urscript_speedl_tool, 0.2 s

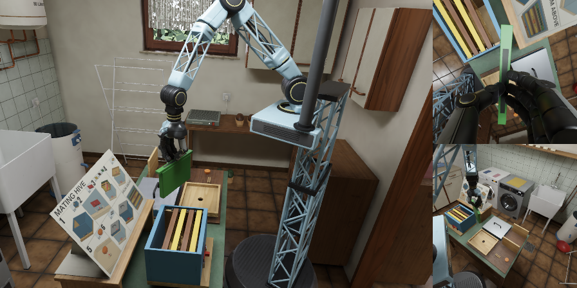R -155 605 1076, 1 100 0, -85 0 52, 0, tips 0 -11 176, 30 11 178, 0 11 178, -30 11 178. Camera 1012, 2 45 89, 100 -6 0

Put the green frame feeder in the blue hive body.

speedl(in_tool([0.211, -0.096, 0.002, -0.01, 0.04, -0.49]), a=5)
rq_move(255)
set_thumb([0.000, 0.000, 0.000])
set_index([0.000, 0.000, 0.000])
set_middle([0.000, 0.000, 0.000])
set_ring([0.000, 0.000, 0.000])
